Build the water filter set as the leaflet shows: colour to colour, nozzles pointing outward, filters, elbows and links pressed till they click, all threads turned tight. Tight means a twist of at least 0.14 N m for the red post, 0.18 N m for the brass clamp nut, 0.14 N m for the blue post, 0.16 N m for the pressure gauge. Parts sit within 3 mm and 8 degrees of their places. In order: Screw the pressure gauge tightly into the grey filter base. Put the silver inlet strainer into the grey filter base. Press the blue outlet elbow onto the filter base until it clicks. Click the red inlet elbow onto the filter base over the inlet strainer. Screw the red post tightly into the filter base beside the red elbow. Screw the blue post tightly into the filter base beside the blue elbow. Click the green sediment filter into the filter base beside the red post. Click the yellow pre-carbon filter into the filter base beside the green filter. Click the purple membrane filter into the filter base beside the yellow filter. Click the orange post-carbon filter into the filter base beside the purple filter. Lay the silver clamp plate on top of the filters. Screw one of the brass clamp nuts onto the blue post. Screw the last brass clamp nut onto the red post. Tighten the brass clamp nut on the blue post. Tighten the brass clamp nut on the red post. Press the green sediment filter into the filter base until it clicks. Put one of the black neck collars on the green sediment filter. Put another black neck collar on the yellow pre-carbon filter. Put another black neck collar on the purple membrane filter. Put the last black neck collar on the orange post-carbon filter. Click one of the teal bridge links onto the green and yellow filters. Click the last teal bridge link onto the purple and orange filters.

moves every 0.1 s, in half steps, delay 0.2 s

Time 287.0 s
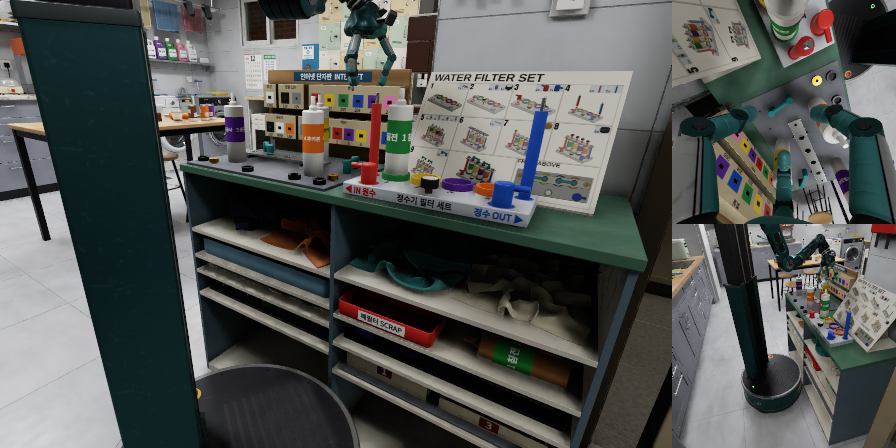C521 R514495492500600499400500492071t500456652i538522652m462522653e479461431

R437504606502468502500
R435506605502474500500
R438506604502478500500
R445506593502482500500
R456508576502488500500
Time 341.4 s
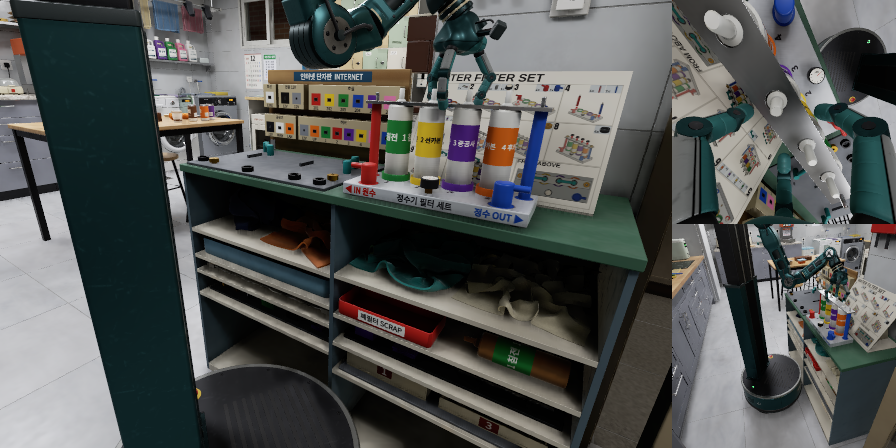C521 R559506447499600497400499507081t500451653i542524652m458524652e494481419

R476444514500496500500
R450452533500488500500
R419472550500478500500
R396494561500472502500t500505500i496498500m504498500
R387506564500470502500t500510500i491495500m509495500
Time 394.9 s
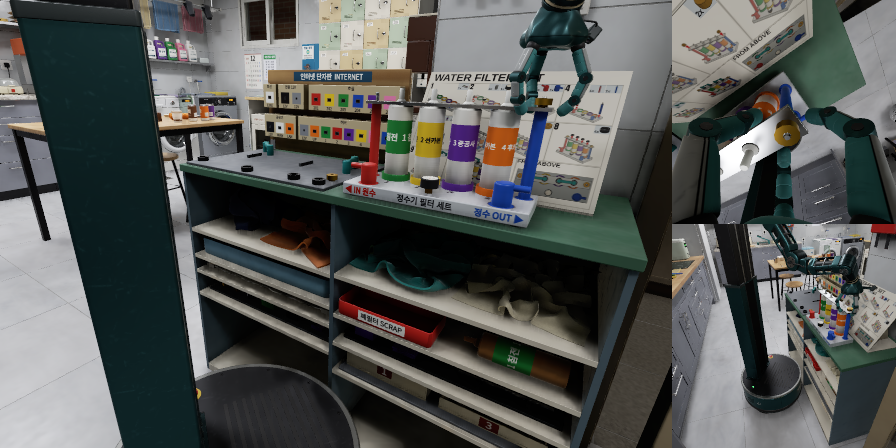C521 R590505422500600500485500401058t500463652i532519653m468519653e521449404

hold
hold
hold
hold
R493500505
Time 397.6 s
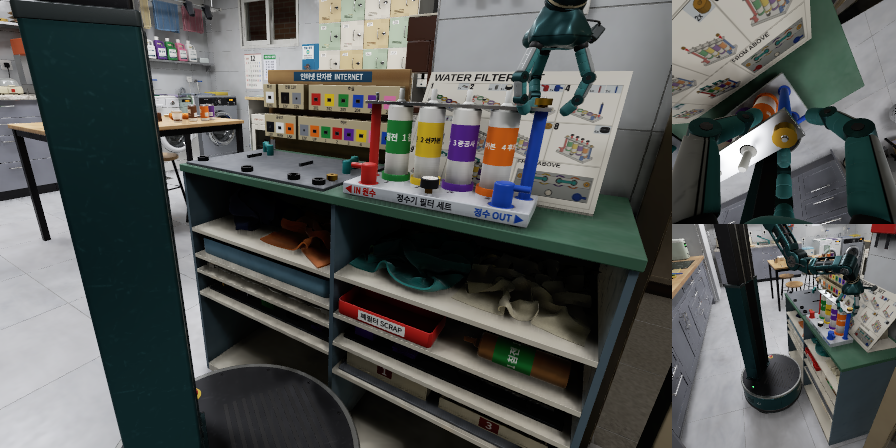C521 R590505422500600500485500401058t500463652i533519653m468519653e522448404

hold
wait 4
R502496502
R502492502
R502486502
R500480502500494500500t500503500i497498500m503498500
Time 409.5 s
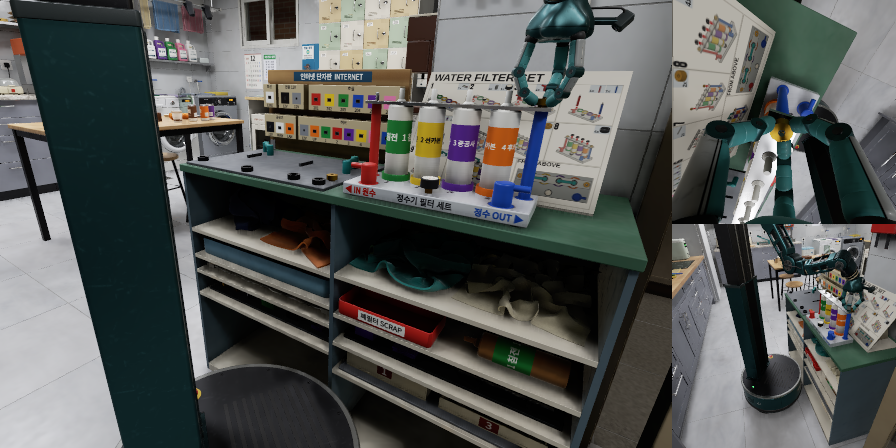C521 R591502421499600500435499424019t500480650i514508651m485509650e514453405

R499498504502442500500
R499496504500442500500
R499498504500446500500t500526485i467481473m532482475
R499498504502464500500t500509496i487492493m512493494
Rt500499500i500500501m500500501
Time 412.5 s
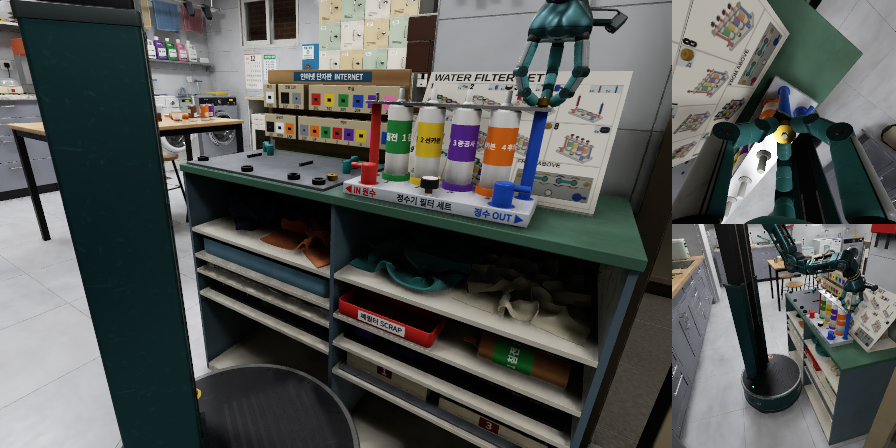C521 R592502422500600500453500412019t500484651i515508651m483510651e518451405

R496498497502446500500t500527483i467481473m534480473
R496498497502464500500t500510495i487493493m513492493
Rt500499500i500500501m500500501
Rt500499500i501500500m499500500
Rt500499500i501501500m499501500
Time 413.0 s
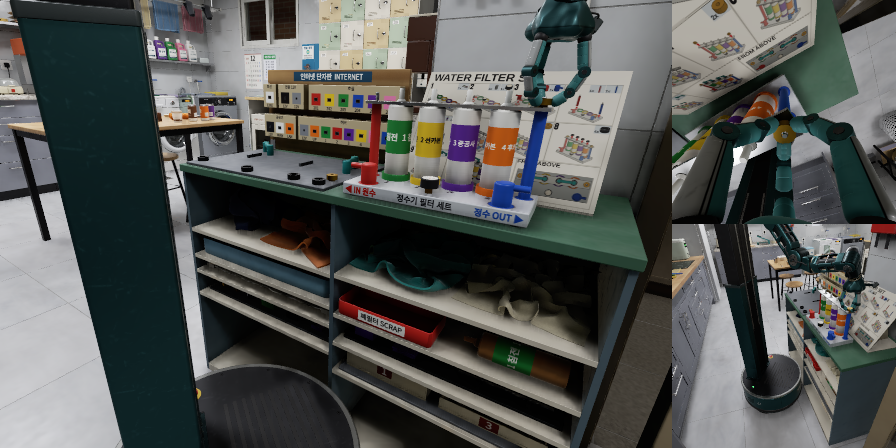C521 R592502422500600500496500400020t500484651i515509651m482510651e524446404

Rt500499499i501501499m499501499
R498500498t500498499i502501499m497501500
Ri502501499m498501500
Rm499500500
R500496500m501499500
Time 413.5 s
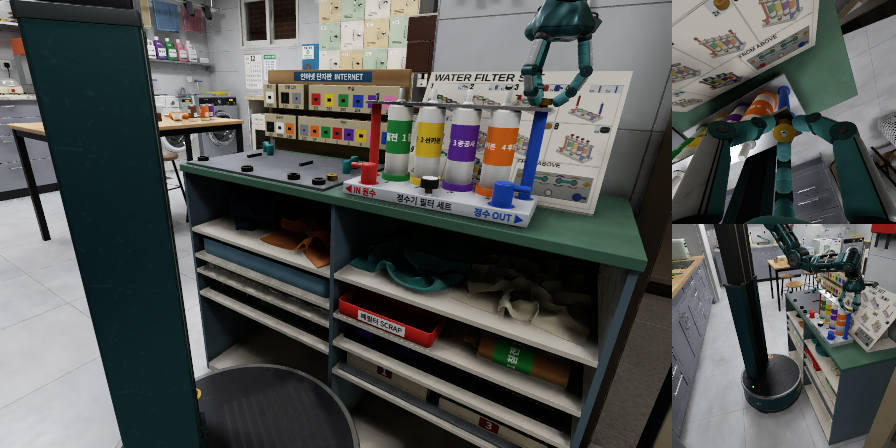C521 R591502422500600500497500400027t500479651i518510651m480512651e525446404

R500480500
R496462501
R472452512
R442454523t500498501i502501501m499501501
R412464535t500497501i503501501m498501501
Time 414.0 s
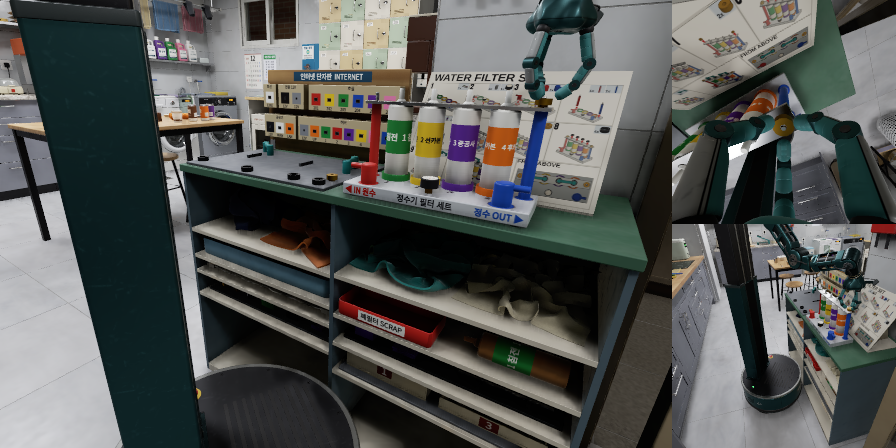C521 R591498422500600500497500400028t500478651i519511651m480512651e524446404

R392474544500502500500t500496501m498501501
R381482549i502501501
R382484547500498502500t500498501
R382488547500494502500
R382490547500492502500m499501500
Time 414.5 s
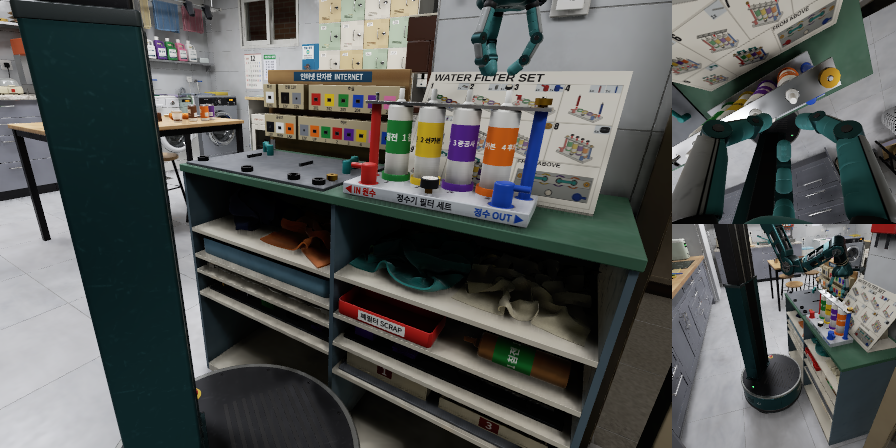C521 R568489431501600500496500400034t500475652i522512652m478513652e507457407

R382492545500488502500
R382494545502484502500
R382496545502480502500
R380498544500476502500
R382500545500470502500
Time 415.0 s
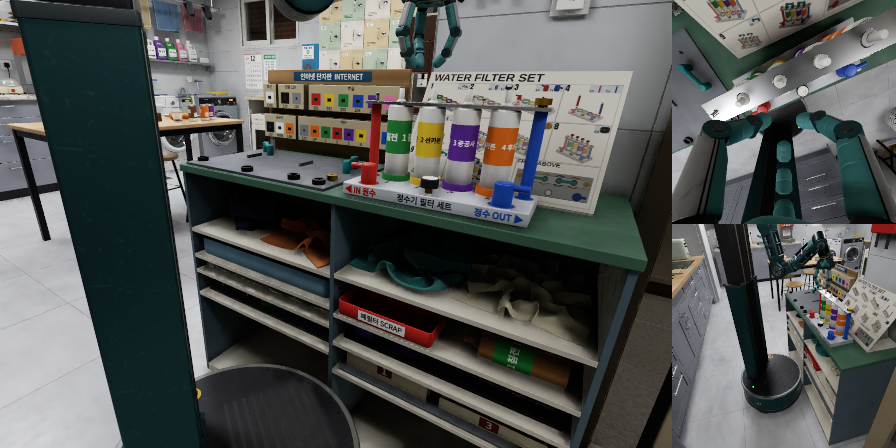C521 R538486443501600500505500400036t500474653i522513652m477513652e485464408

R382502545502466502500
R382504543502462502500
R381506540502458502500
R379506540502456502500
R379506538502454502500
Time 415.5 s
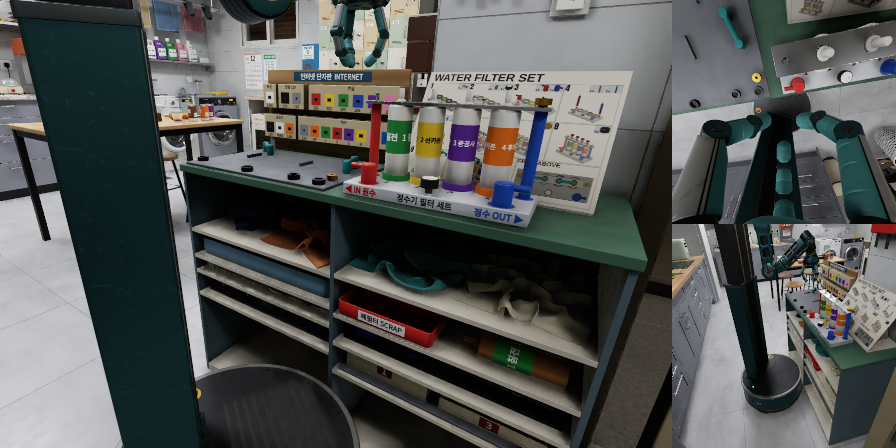C521 R506486454501600500532499405036t500474653i522513652m477513652e469466403

R379508536500450502500
R379508536502448502500
R377506534502446502500
R376506530502444502500
R375504525500442502500
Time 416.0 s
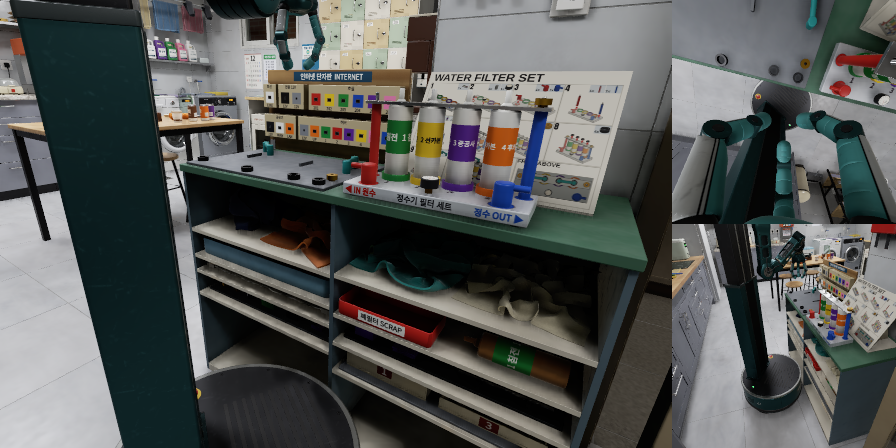C521 R475488463501600500568499427036t500474653i522513652m477513652e467466398

R373502523499442504500
R372500519501440504500
R373500513502438502500
R371498509500438502500
R372496505500438502500
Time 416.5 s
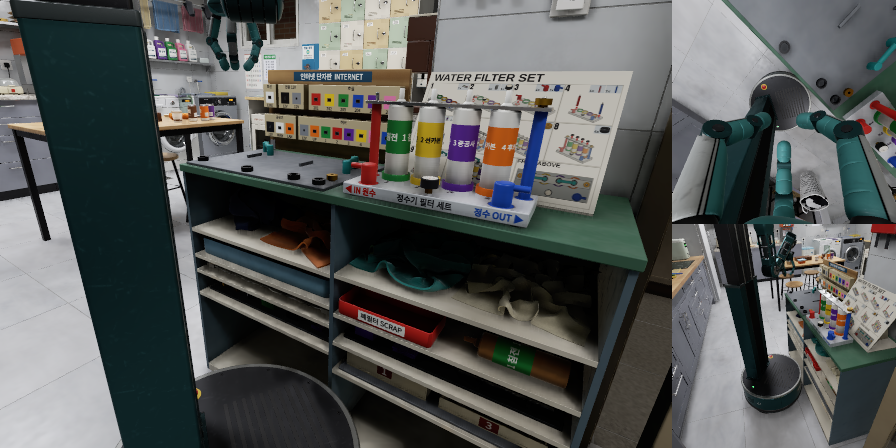C521 R442489469500600500596500470036t500474653i522513652m477513652e468466409

R370494500500438502500
R371492497500436502500
R371490495500436502500
R374490491499438504500
R386490489500444502500
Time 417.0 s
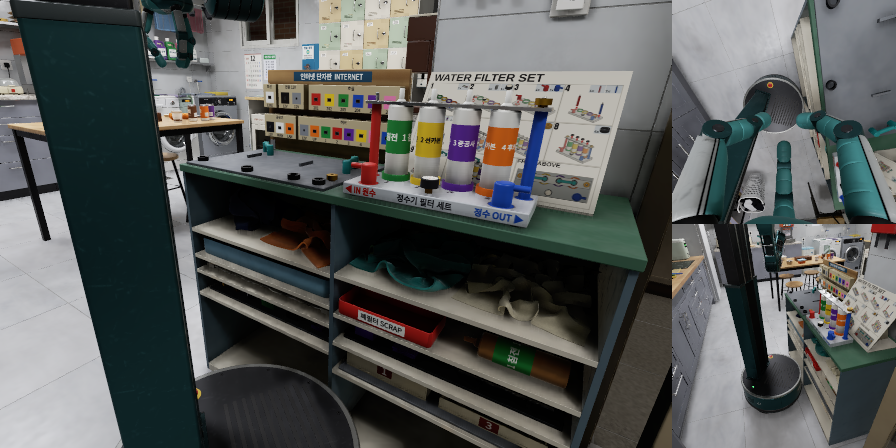C521 R409488469501600500597499526036t500474653i522513652m477513652e456462425

R404494489500452502500
R430500493500464502500
R456504495498476502500
R480504497
hold
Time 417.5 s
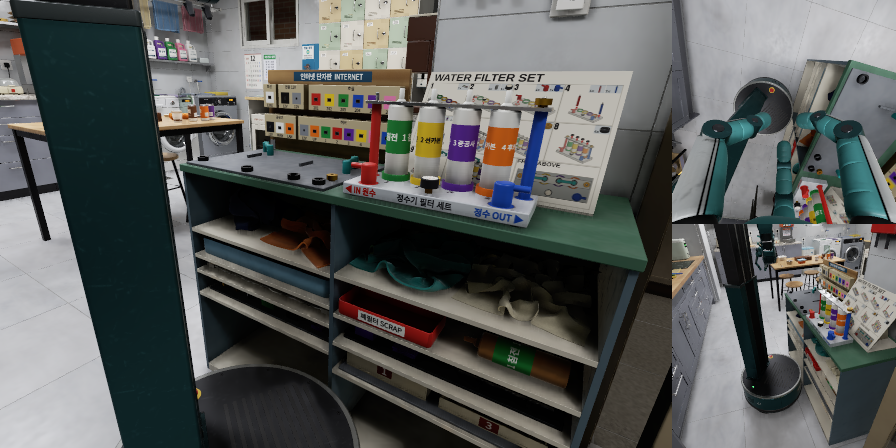C521 R382486467500600500575500567036t500474653i522513652m477513652e438454435

R500500500502500500500
hold
R500500500
B499500500
B492500500
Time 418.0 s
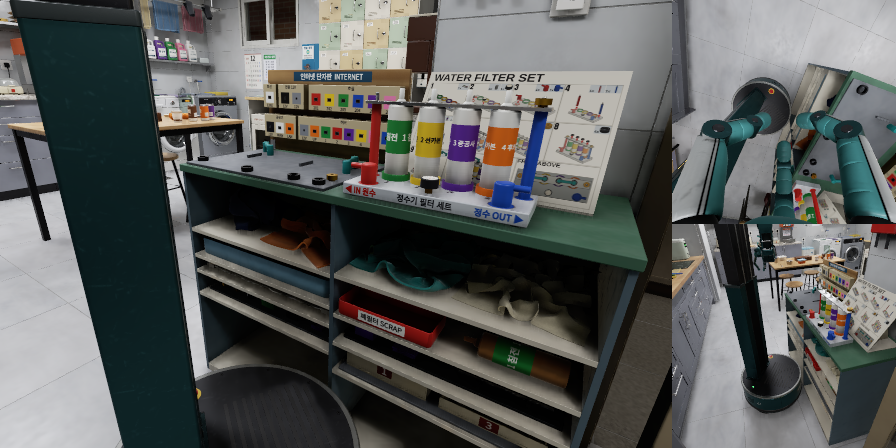C521 R380487466500600500571500570036t500474653i522513652m477513652e436453436

B482500500
B478500500
B485500500
B495500497
B501500489
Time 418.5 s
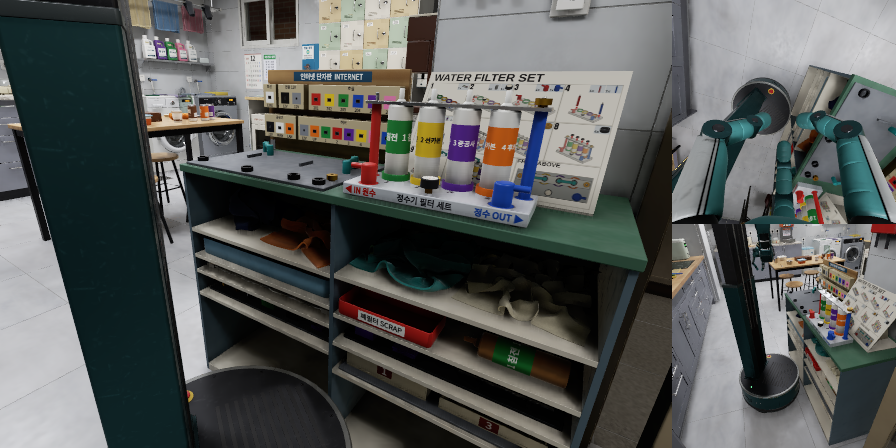C521 R375487464500600500571500570036t500474653i522513652m477513652e431453433

B502500478
R511498506 B501500467
B500500458
B500500449
B500500442
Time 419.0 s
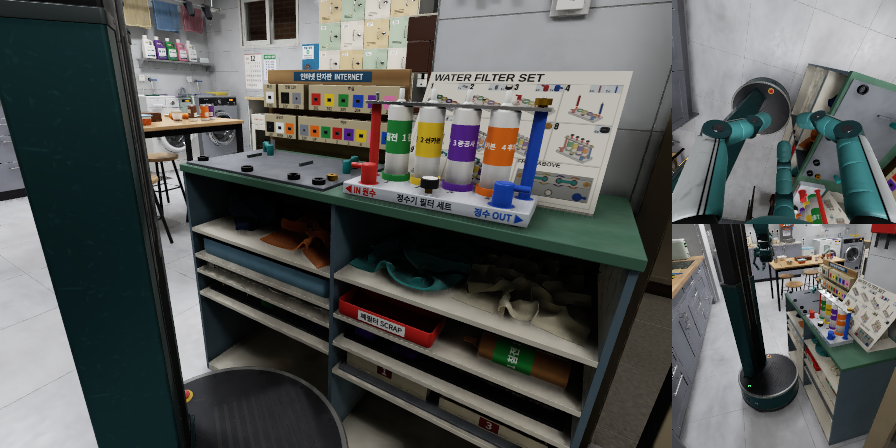C521 R379487468500600500575500566036t500474653i522513652m477513652e432453433

R502500500 B500500435
B500500429
B500500424
B500500420
R498500498 B500500417
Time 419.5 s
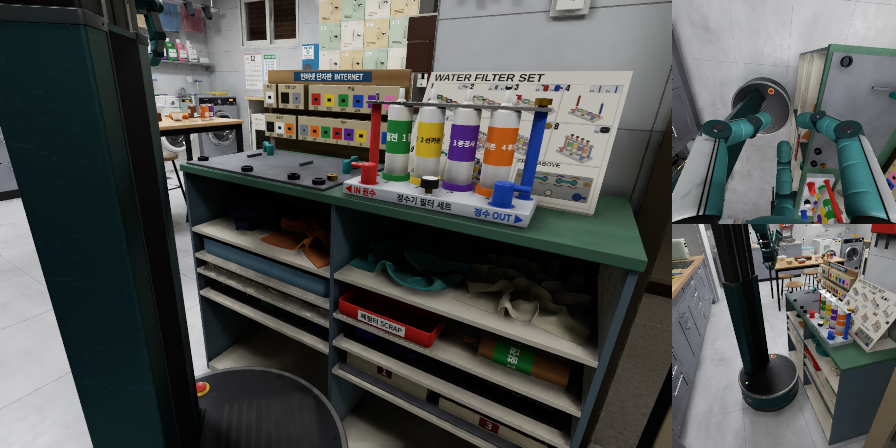C521 R395487480500600500588500548036t500474653i522513652m477513652e441453435

B500500416
B500500416
B500500417
B500500420
B500500424
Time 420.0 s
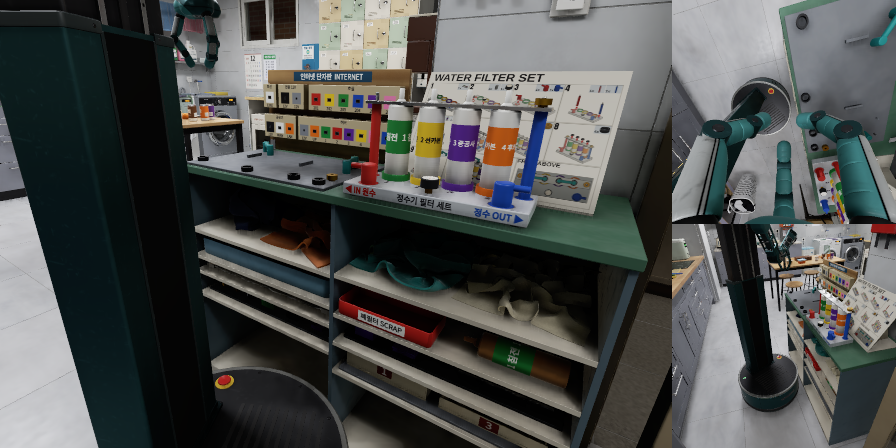C521 R424487491500600500598500520036t500474653i522513652m477513652e454453434

B500500428
B500500434
B500500441
B500500450
R499500501 B500500458
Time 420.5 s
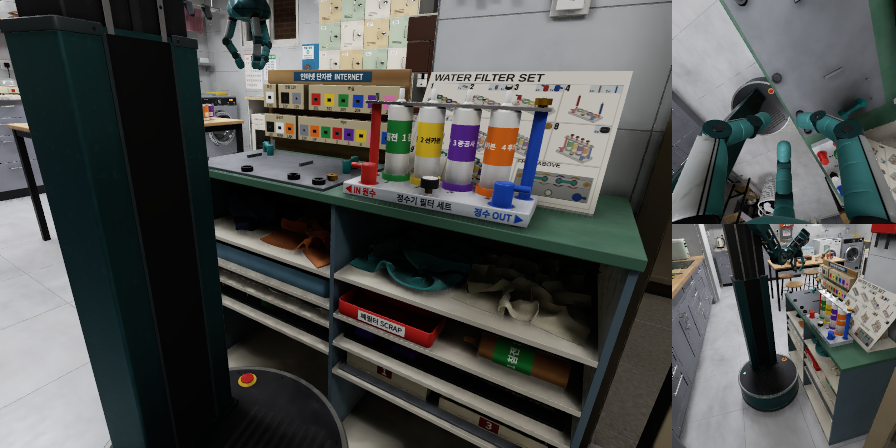C521 R451487493500600500600500493036t500474653i522513652m477513652e465453430

B500500468
B500500477
B500500488
R497500500 B502500496
B510500500
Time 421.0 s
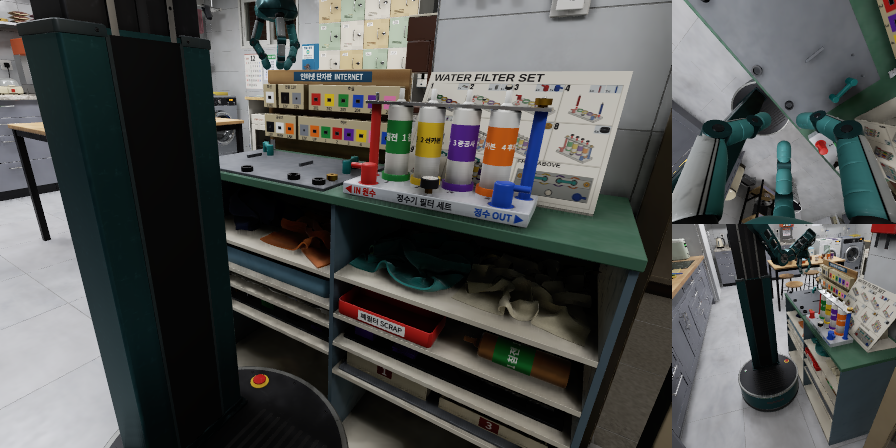C521 R465487491500600500598500479036t500474653i522513652m477513652e470453427

B523500501
B537500501
B549500502
B557500502
B563500502
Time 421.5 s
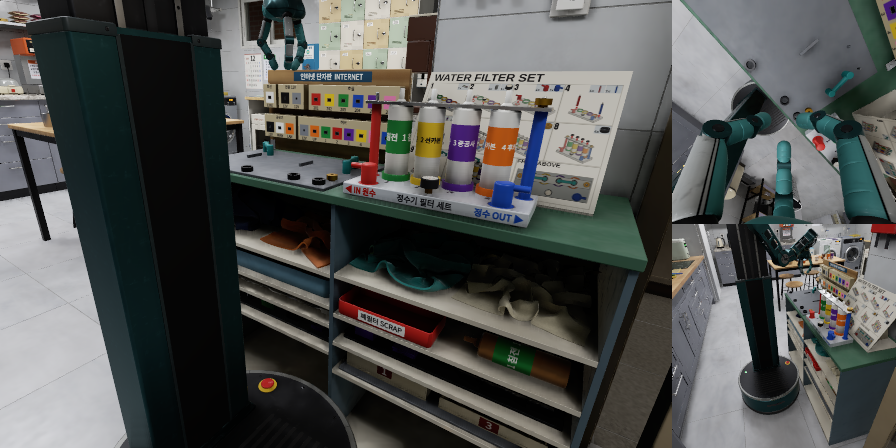C521 R472487487501600500598499478036t500474653i522513652m477513652e478453422

B565500501
B565500501
B562500502
B556500502
B547500501
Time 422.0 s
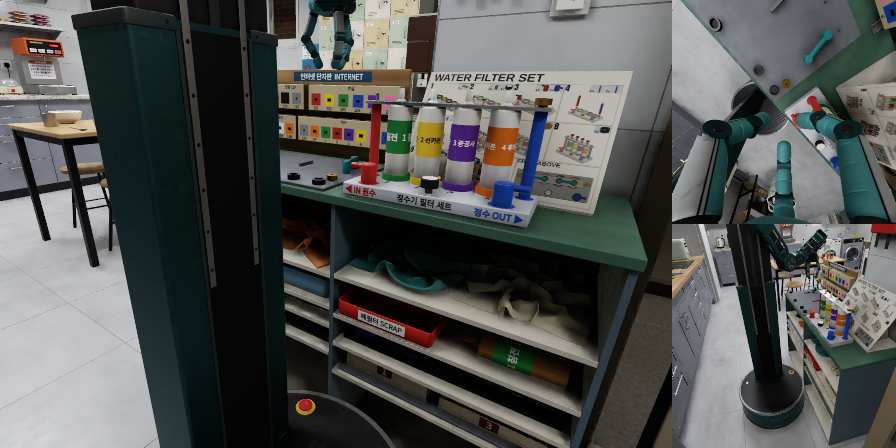C521 R500487469500600500598500479036t500474653i522513652m477513652e505453405

B536500501
R494500503 B524500501
B511500500
hold
hold
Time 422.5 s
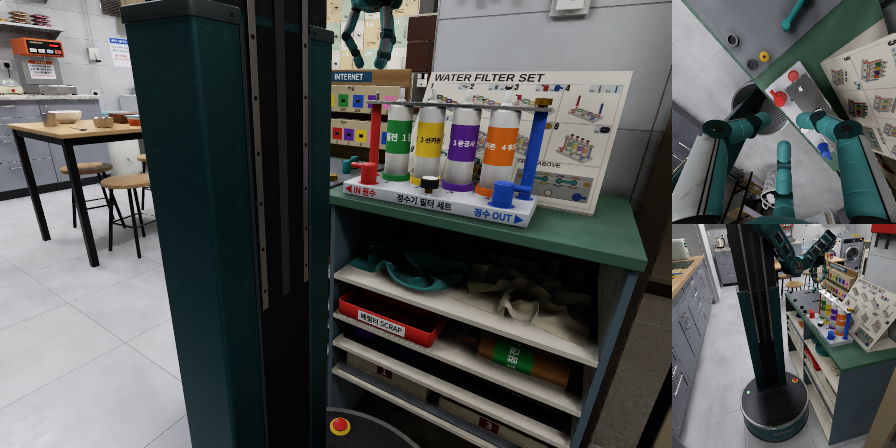C521 R519487456500600500598500479036t500474653i522513652m477513652e524453392

hold
hold
hold
hold
hold
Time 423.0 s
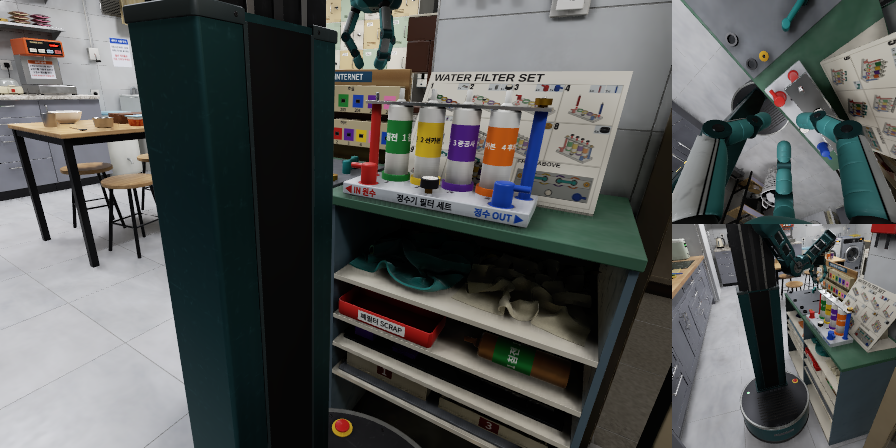C521 R519487457500600500598500479036t500474653i522513652m477513652e524453392

hold
R499500507500498500500
R501502517500492500500
R507518534500484500500
R512534543500476500500
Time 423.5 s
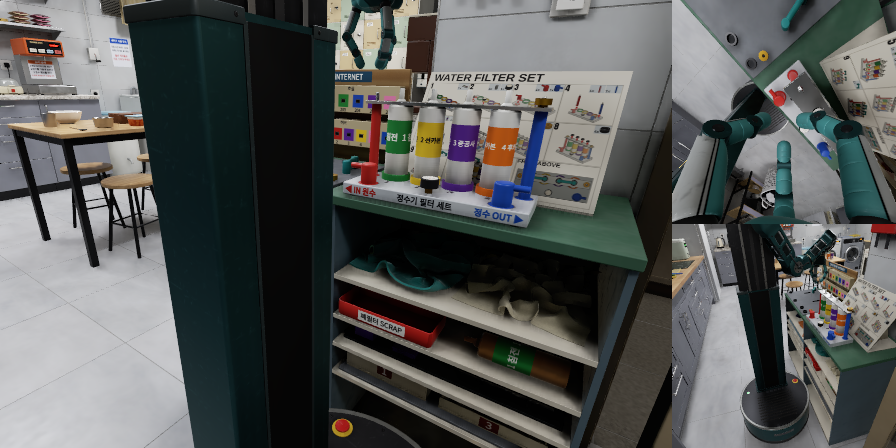C521 R519487457500600500598500479036t500474653i522513652m477513652e524452392

R511536539500480500500
R506528527500488500500
R503516511500494500500
hold
hold
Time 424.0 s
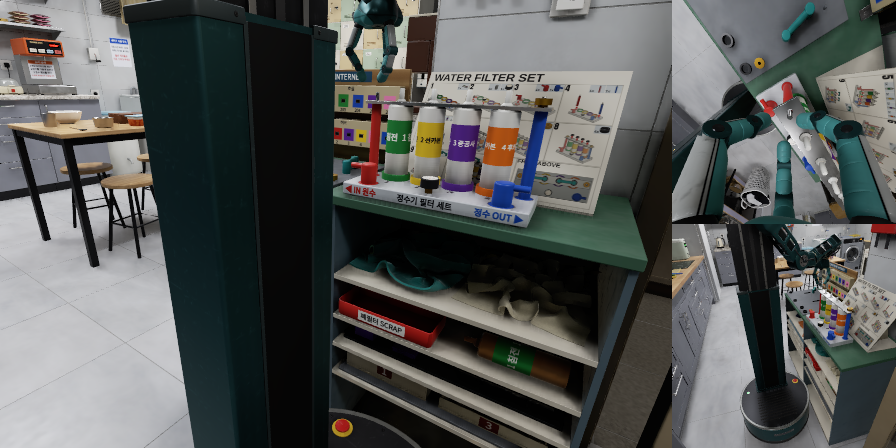C521 R521494465500600499600500494036t500474653i522513652m477513652e526446401

hold
hold
hold
hold
hold
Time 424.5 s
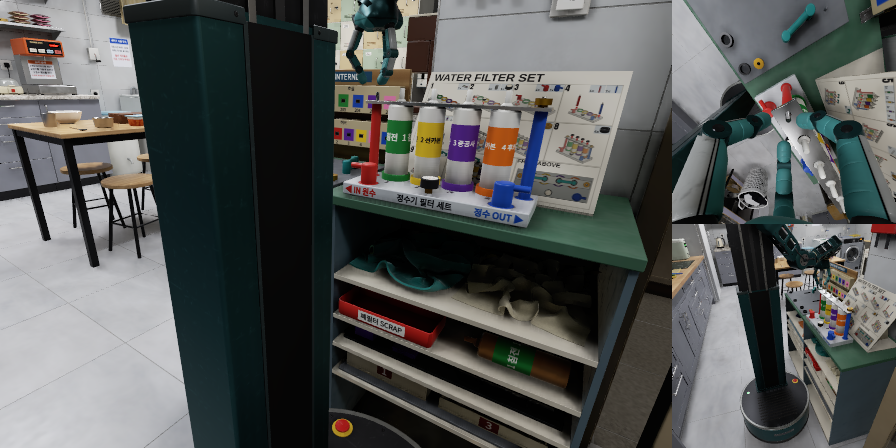C521 R521494466500600500600500495036t500474653i522513652m477513652e526446401

R504516501501476499500
R507532504501454499500
R507530504500444500500
R503520503500446500500
R501514501500464500500
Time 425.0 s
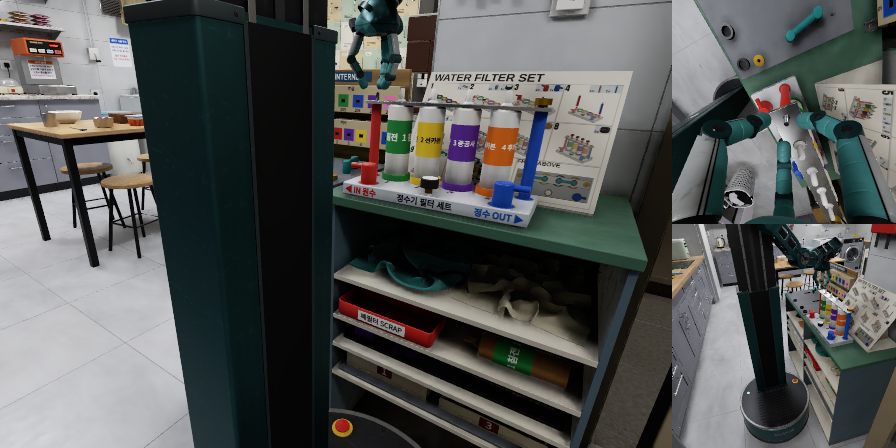C521 R522497466501600500599499511036t500474653i522513652m477513652e526444403

R500512500
R501508499
hold
hold
hold
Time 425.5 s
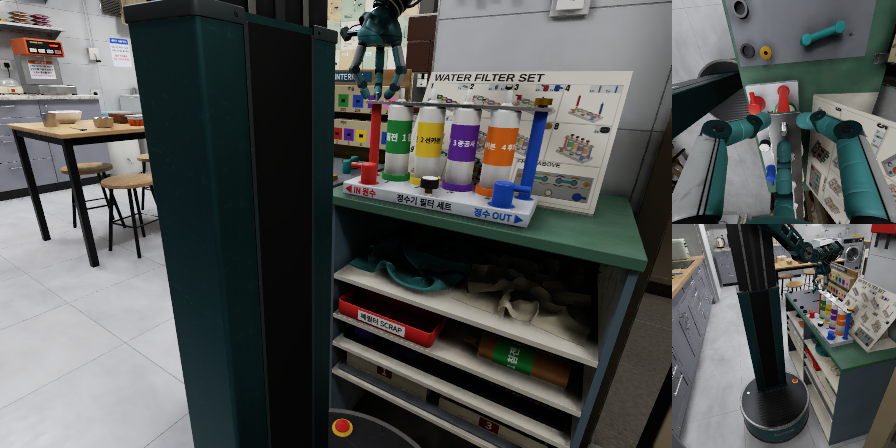C521 R523502466500600500593499537036t500474653i522513652m477513652e527440408

hold
hold
hold
R500500500500550500500t500494500i505503500m495503500
R500500500500598500500t500489500i510506500m491505500
R498500496501622501500m491505500
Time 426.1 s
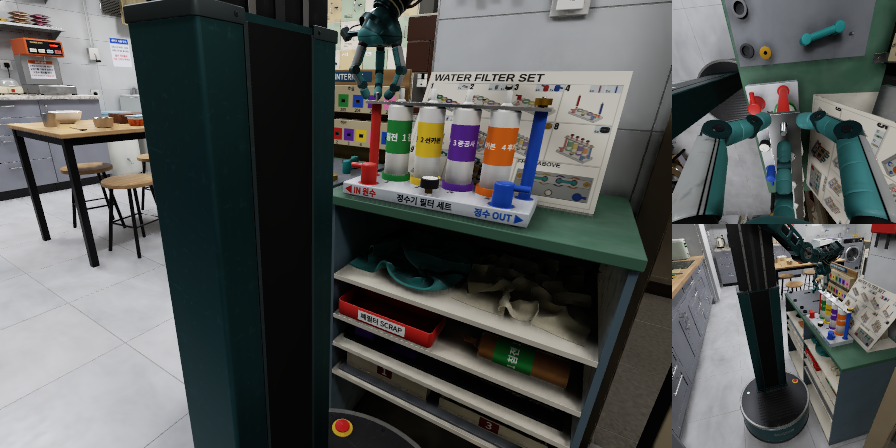C521 R523502466500600500593499536036t500474653i522513652m477513652e527440408

R497498497501616501500
R497500497501574501500
R494502500501528501500
R496510502
R499518501
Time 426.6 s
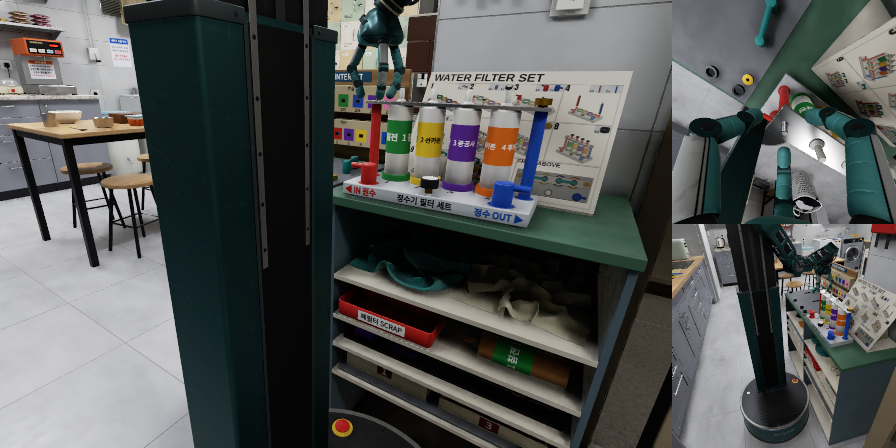C521 R522501466500600500588500452058t500463653i532518652m468519652e525452394

R501518499
R501512499
R501506499
hold
hold
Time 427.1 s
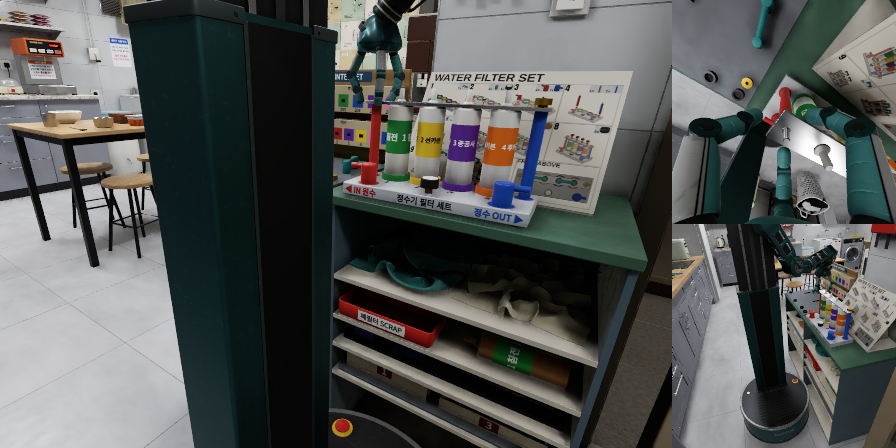C521 R522505467500600501587500450058t500463653i532519652m467519652e525452393

hold
hold
hold
hold
R508500494
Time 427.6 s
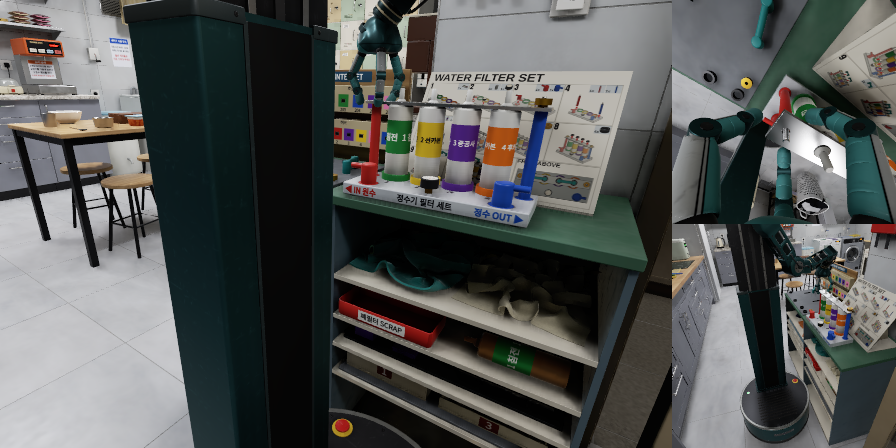C521 R522505466500600501587500451058t500463653i532519652m467519652e525452393

R516500488
R516500488
R511500494
hold
hold
hold
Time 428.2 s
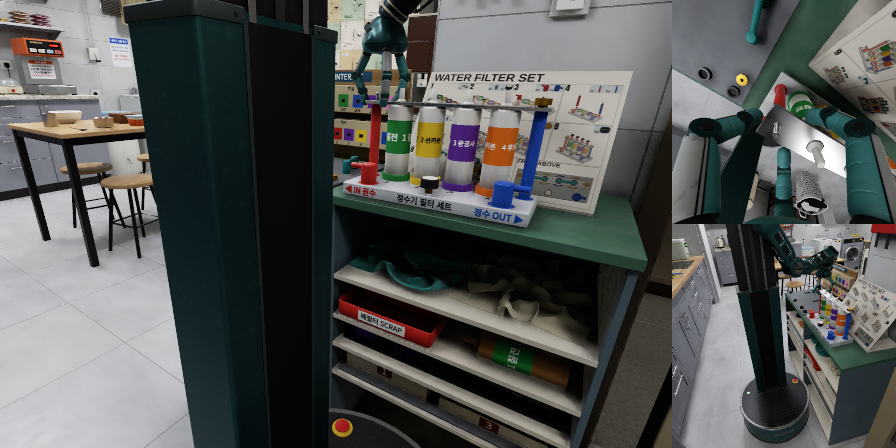C521 R525505464500600501587500451058t500463653i532519652m467519652e526453391

R497500500
R488500508
R479500514
R484498512
hold
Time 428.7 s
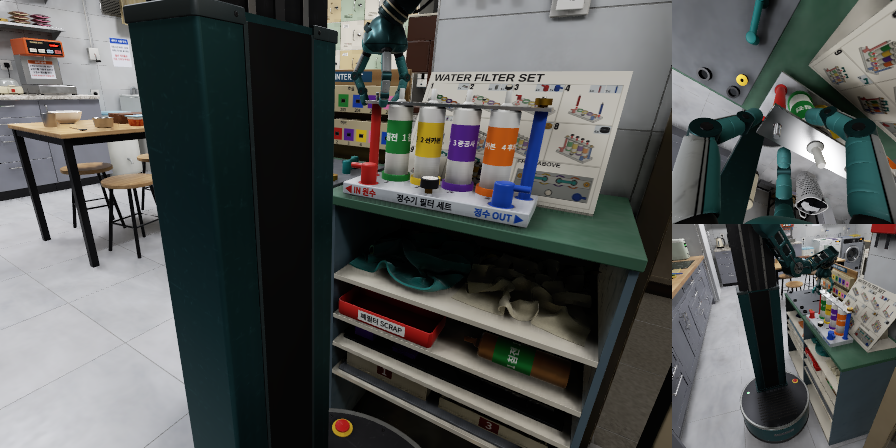C521 R524505465500600501587500451058t500463653i532519652m467519652e525453392

R499500499
hold
hold
hold
hold
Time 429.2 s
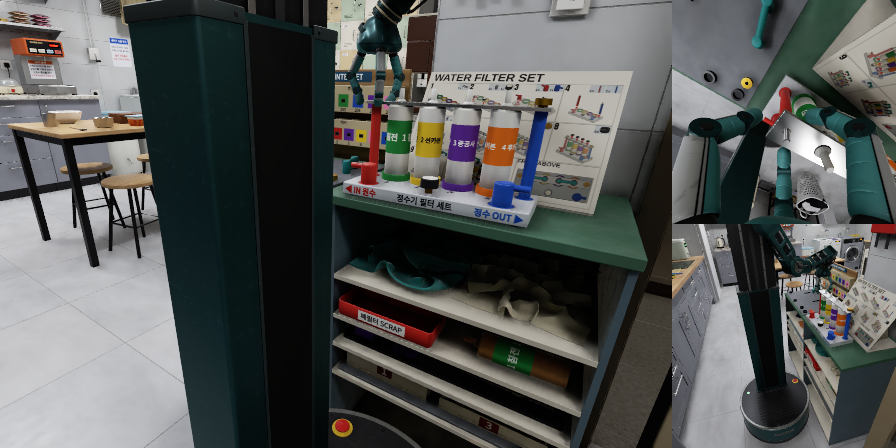C521 R522505466500600501587500451058t500463653i532519652m467519652e525452393

R511500494
R519500488
R519500488
R511500494
hold
